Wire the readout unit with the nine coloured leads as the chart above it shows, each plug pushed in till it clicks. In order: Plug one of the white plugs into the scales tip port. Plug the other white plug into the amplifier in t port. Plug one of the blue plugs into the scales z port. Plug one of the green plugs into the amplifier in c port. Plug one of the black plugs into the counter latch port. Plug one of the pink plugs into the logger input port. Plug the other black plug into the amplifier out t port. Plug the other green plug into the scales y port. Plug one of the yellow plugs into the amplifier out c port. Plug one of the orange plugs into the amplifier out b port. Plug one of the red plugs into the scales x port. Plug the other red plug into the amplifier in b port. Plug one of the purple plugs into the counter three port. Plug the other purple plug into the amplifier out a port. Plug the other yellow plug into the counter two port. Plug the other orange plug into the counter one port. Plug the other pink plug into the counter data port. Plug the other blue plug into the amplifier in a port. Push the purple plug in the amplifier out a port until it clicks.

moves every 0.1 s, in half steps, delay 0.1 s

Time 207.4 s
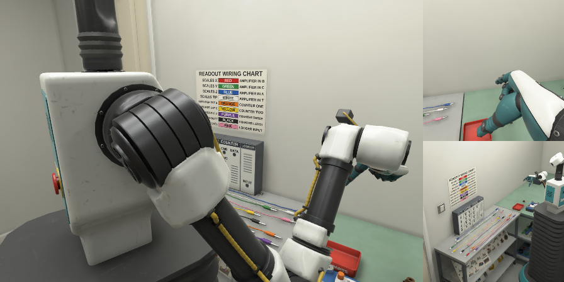C515 R596566400494580560592480535072t515488623i515605624m506544575r490540566l479539559e528591334

R503516454489530515500
R501510458491528513500
R502508462493524510500
R500506468495522508500
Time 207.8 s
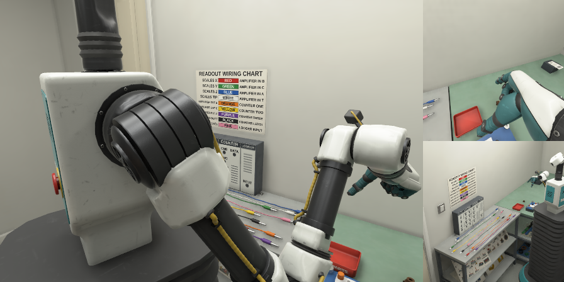C515 R598570389498584555599493514072t515488623i515605624m506544575r490540566l479539559e528591332

R498504474495518508500
R497502480496514506500
R499500484496510504500
R497500490498506502500
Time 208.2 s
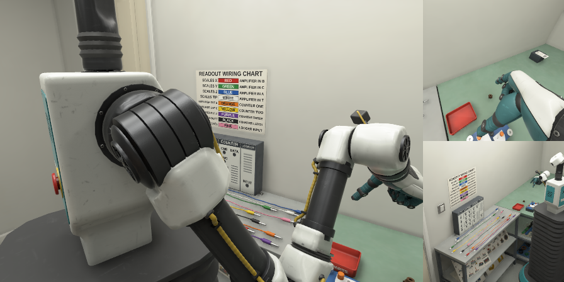C515 R598571383500585552600499501072t515488623i515605624m506544575r490540566l479539559e528591331

hold
hold
hold
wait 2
R496494502
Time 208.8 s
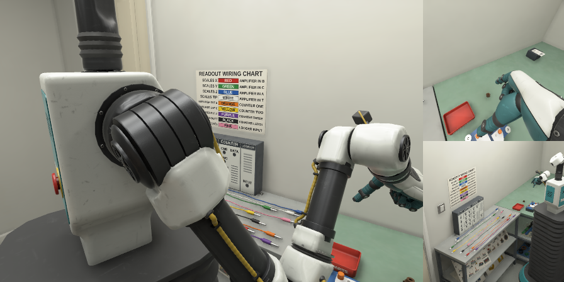C515 R599572382500586552600500499072t515488623i515605624m506544575r490540566l479539559e528592330

hold
R496494504
hold
hold
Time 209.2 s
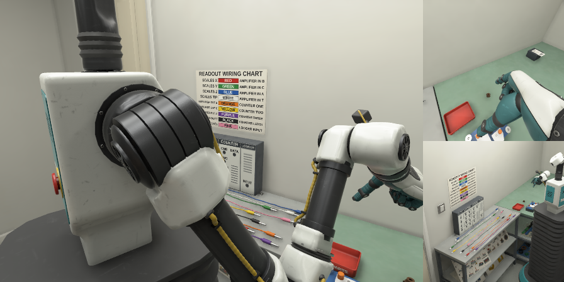C515 R598571382500586552600500499072t515488623i515605624m506544575r490540566l479539559e528591331

hold
hold
R475516510t500504501i500492501
R453536521t500512502i500483502
R438548530t500512501i500484501
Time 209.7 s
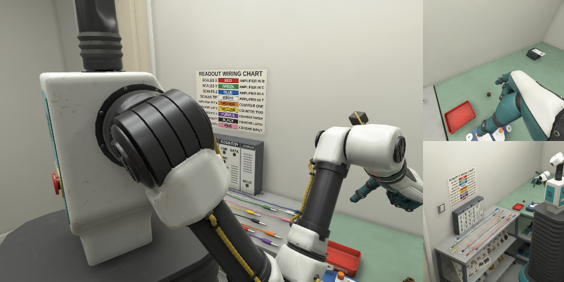C515 R596574383500586552600500499067t515490624i515600625m506544575r490540566l479539559e526592332

R442542530t500513500i500487500
R461528519498502500500t500510500i500488500
Rt500511500i500487500
Rt500512500i500488500
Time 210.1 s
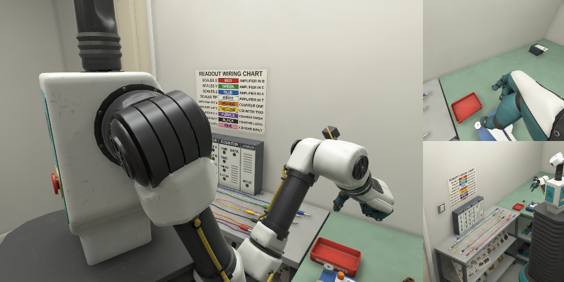C515 R586581388501586551600500498042t515506625i515581625m506544575r490540566l479539559e509598344

Rt500510500i500488500
Rt500510500i500490500
R496496502t500509500i500495500
Rt500510500i500497500 B501504504
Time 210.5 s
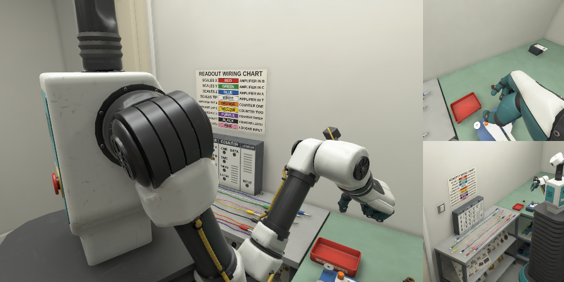C515 R587581387501586551600500498022t515519625i515567625m506543574r490540566l479539559e509598344

Rt500503499i500494499 B503510510
Rt501515496i502482495m500500497r500501498l500501498 B505518518
Rt500506499i500495499m500500499r500501499l500501500 B508526525
Rt501517496i502488496m500500498r500501498l500500499 B510534532
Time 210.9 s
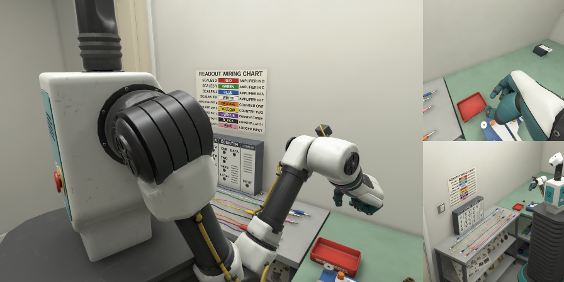C515 R584581396499586551600500502004t516531623i516556623m506544573r490540565l479539558e508598350

Rt499496502i498511503m500500502r500500501l500500501 B511541539
B512547545
B514552550
B515558555
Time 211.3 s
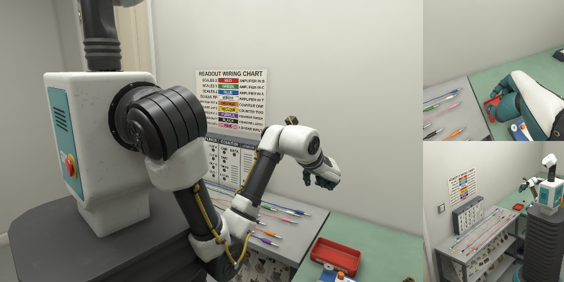C515 R573581428493586551599500513008t515531624i515563625m506544574r490540566l478540559e503597371

Ri500501500 B516563560
B517566564
B517569567
B517572569
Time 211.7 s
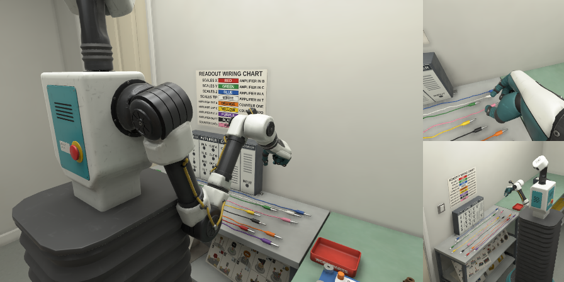C515 R549581472484586549595500530011t515529624i515565625m506544575r490540566l478540559e491597403

B518573569
B518573570
B518574571
B517571568
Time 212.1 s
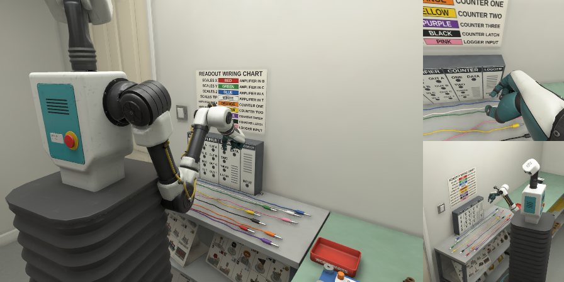C515 R512581517475586544587500549011t515528624i515565625m506544575r490540566l478540559e470598436

B517570567
B516566564
B515562560
B515558555
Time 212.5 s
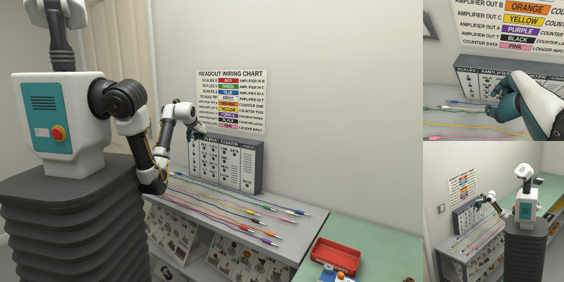C515 R470581551467586539576500564011t515528624i515565625m506544575r490540566l478540559e444598464

B514552550
B512547545
B511541539
B509533532
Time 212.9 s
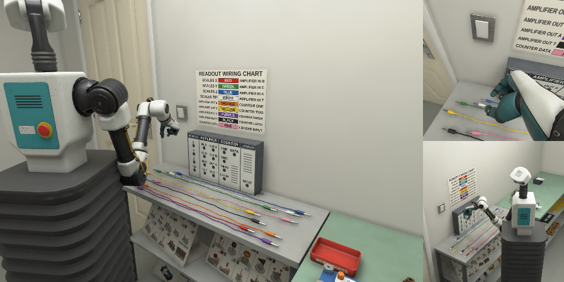C515 R435581571462586534567500575011t515528624i515565625m506544575r490540566l478540559e421598482

B508526525
B505519518
B503510510
hold
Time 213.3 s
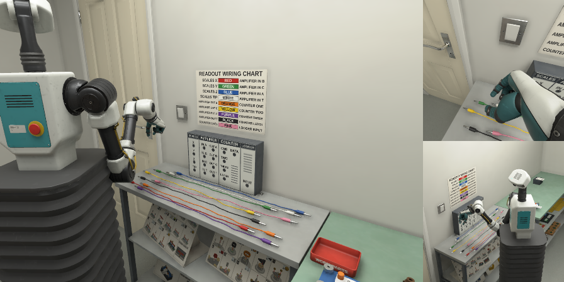C515 R417581579460586531562500579011t515528624i515565625m506544575r490540566l478540559e407598490

hold
hold
hold
hold
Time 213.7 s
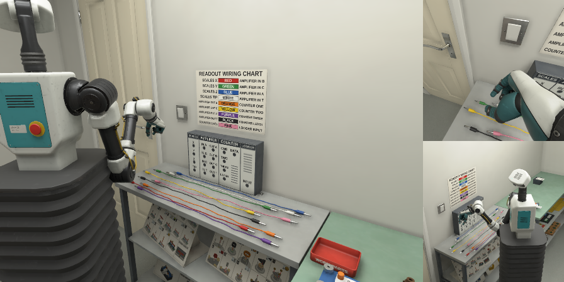C515 R418581579459586531561500579011t515528624i515565625m506544575r490540566l478540559e406598491

hold
hold
hold
hold
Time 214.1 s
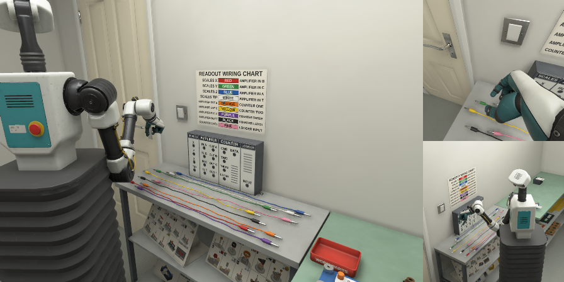C515 R417581579459586531561500579011t515528624i515565625m506544575r490540566l478540559e406598491

R522540505
R545582513
R561608514498500502500
R563606514
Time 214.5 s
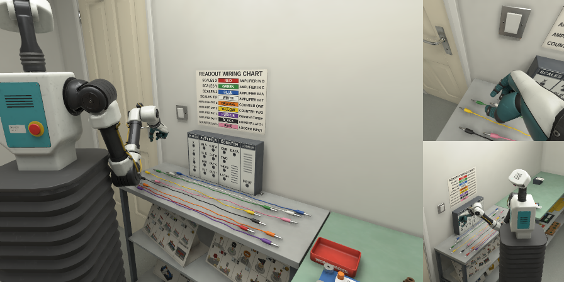C515 R423592581460586531561500579011t515528624i515565625m506544575r490540566l478540559e414599485

R563608514
R559606516500500500500
R559604516
R557598514500500500500
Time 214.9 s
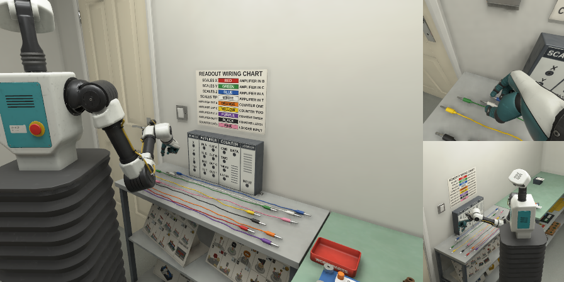C515 R436614584458586530561502579011t515528624i515565625m506544575r490540566l478540559e430598474

R553592513
R547580511500500500500
R529548508
R512518503
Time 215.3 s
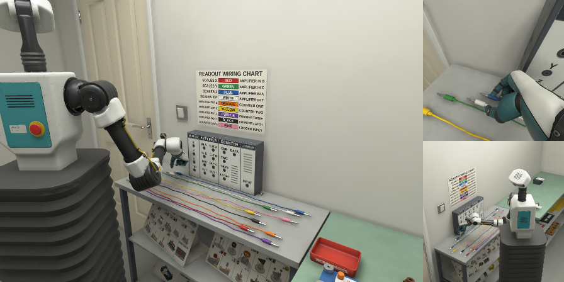C515 R446631587458586529560503580011t515528624i515565625m506544575r490540566l478540559e436596473

hold
hold
R498496498
R488508507t501505499i501496499
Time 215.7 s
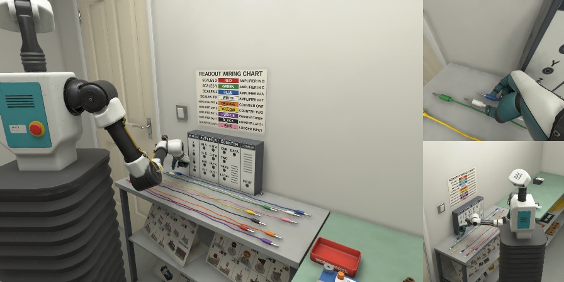C515 R447632587458586529560502580011t515528624i515565625m506544575r490540566l478540559e436596474

R471526520t502517495i503484495m500500497r500500498l501500499
R462538529t501507498i501493498m500500499r500500499l501499500
R466536526t501517494i502484494m500500497r500500498l501500498
R479530515t499498501i499503501m500500501r500500501l500500501
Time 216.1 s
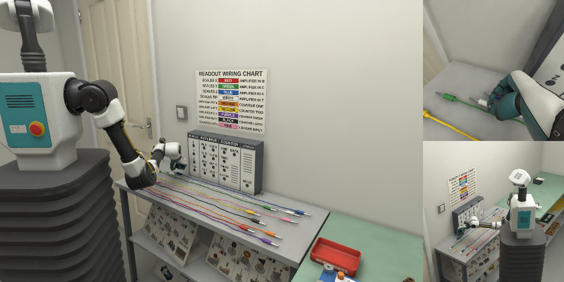C515 R442638591458586529560503580000t516539622i517554622m506544573r490540565l479539559e430598477

R490522505t501510497i502491497m500500499r500500499l500500499
R498514502t500493503i499507503m500500502r500500501l500500501
R504506504t499491503i498508503r500500501l500500501
R504504506
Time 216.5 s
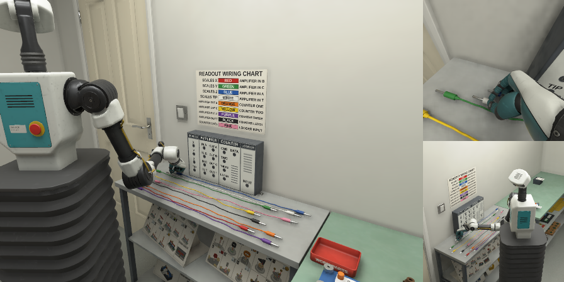C515 R441643592458586529560502580000t516539623i517555624m506544573r490540565l479539559e426598480

R502508504t499494501
R500512502
Rt498499500
hold
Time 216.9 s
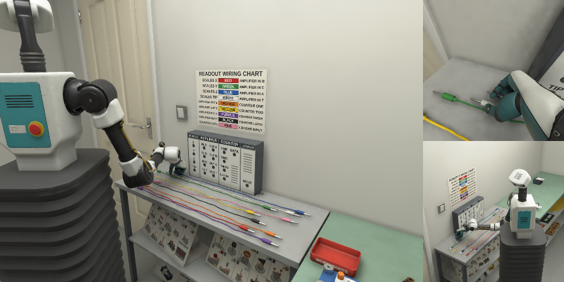C515 R441643593458586530560502580007t517531624i515561625m506544574r490540566l478539560e427598481

hold
Rt497499500i500496500
Rt498500500
Ri501495500
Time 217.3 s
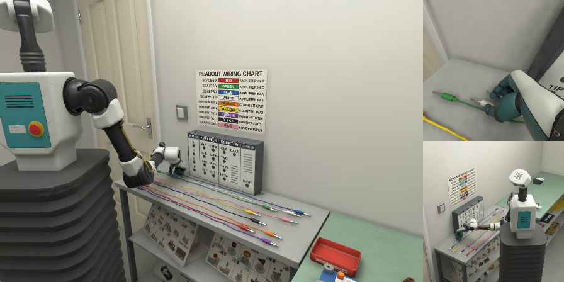C515 R441643593458586530560502580007t517530624i516559625m506544574r490540566l478539560e427598481

Rt498500500i501495500
R496506498i501495500
Ri500495500
Rt498506499i500497499
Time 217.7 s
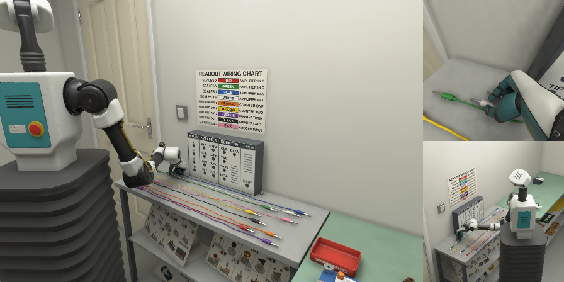C515 R441644593458586529560502580006t517528625i517553626m506544574r490540566l478539560e427598481

Rt499511498i501492497m500500498r500500498l501500498
Rt500513497i502492496m500500497r500500497
Rt500514497i502491497m500500497l501500497
R498502500t500514496i502490496m500500497r500500497
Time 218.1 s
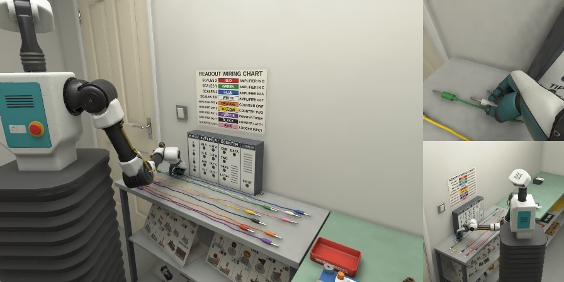C515 R441644593458586529560502580004t516529625i517552625m506544572r490540564l479539558e427598481

Rt500515496i501489496m500500497r500500497l500500498
Rt500516496i502487495m500500497r500500497l500500498
Rt500517495i502486494m500500497r500500497l500500498
R498500500t500519494i502485493m500500497l500501498
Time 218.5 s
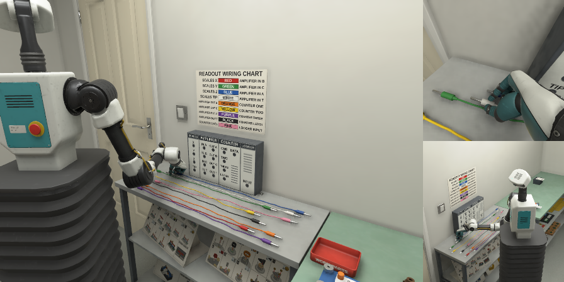C515 R441644593458586529560502580003t516530625i518552625m506544568r490540561l479539555e427598481

R498492500t500520494i502483493m500500497r500501498l501501498
R500480496498504500500
R503466488500512500500m500501498r500501498l500501498
R507456478500522500500
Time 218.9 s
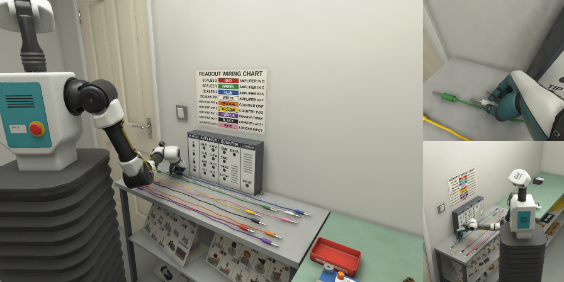C515 R441642593458586530562503578001t515532624i516552626m506544565r490541558l479540553e427598481

R510450463500534500500
R515446451500546498500m500500499r499501499l500501499
R519452447500556498500
R519462451500560498500
